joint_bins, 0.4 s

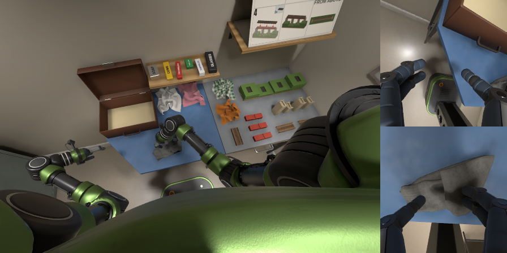R joints -32 0 90 38 -76 108, 396 49 62, 0 0 -100, 16 -99 0, 61, tips 0 -40 145, 12 38 146, -12 38 147. L joints 52 3 89 58 -114 59, 421 419 121, 34 -24 -91, 17 -94 31, 60, tips 0 39 145, 12 -38 147, -12 -38 146. Torso joints 756. Base. Camera 91 -12 939, 40 -10 -91, -24 -97 0

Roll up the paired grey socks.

158 115 137 170 125 100 146 128 126 128 128 131 128 128 130 128 128 128 128 128 128 128 122 128 128 128 128 128 128 128 128 128 128 128 128 128
